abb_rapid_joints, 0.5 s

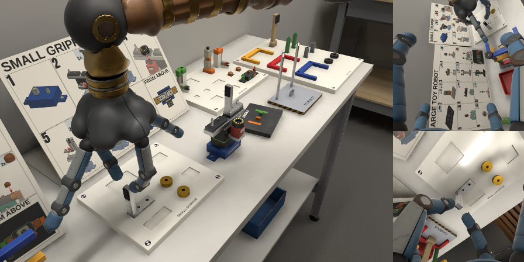R joints 5 83 -91 77 83 -87 -111, 697 143 963, 0 0 -100, -100 -6 0, 26, tips 0 -23 179, 146 0 158, 0 23 179, -144 0 159. L joints 80 55 -50 99 102 -89 33, 659 499 1186, 51 -70 -50, -86 -48 -19, 195, tips 0 110 179, 110 0 179, 0 -110 179, -110 0 179. Torso joints 356. Camera 296 391 1387, 55 -60 -58, -75 -67 -1
T_ROB_R: MoveAbsJ [5.3,82.6,-91.3,77.0,82.9,-86.8,-111.4], vmax, fine, tool0;
T_ROB_R: g_MoveTo 26.5;
T_ROB_R: Set_thumb [0.0,-23.0,178.7];
T_ROB_R: Set_index [145.8,0.0,157.6];
T_ROB_R: Set_middle [-0.1,23.1,178.8];
T_ROB_R: Set_ring [-144.1,0.2,159.3];
T_ROB_L: MoveAbsJ [80.2,55.1,-49.6,98.6,102.0,-89.3,32.8], vmax, fine, tool0;
T_ROB_L: g_MoveTo 195.4;
T_ROB_L: Set_thumb [0.0,109.8,178.8];
T_ROB_L: Set_index [109.9,0.0,178.8];
T_ROB_L: Set_middle [0.0,-109.9,178.8];
T_ROB_L: Set_ring [-109.9,0.0,178.8];
Set_torso [355.6];

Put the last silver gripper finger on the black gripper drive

T_ROB_R: MoveAbsJ [5.0,80.8,-92.0,76.2,81.4,-85.6,-111.8], vmax, fine, tool0;
T_ROB_R: g_MoveTo 26.3;
T_ROB_R: Set_thumb [0.0,-22.8,178.9];
T_ROB_R: Set_index [145.7,0.0,157.8];
T_ROB_R: Set_middle [-0.1,23.2,178.8];
T_ROB_R: Set_ring [-146.3,0.2,157.2];
